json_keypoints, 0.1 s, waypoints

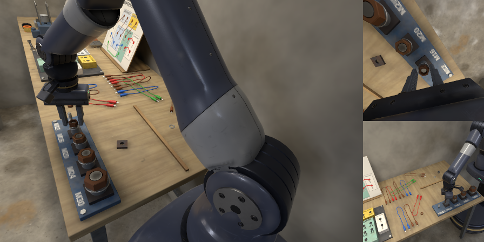R 569 116 71, 1 0 -100, 46 89 1, 33. Base. Camera 14 225 483, 55 -59 -59, -65 -75 15
{"arm": {"points": [568.2, 115.6, 190.7, 557.1, 92.2, 70.5, 581.5, 139.4, 70.9]}, "base": [0.0, 0.0, 0.000]}

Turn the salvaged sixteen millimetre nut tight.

{"arm": {"points": [568.0, 115.4, 190.4, 564.5, 106.5, 70.3, 573.7, 124.4, 70.4]}, "base": [-0.8, 0.8, -0.001]}
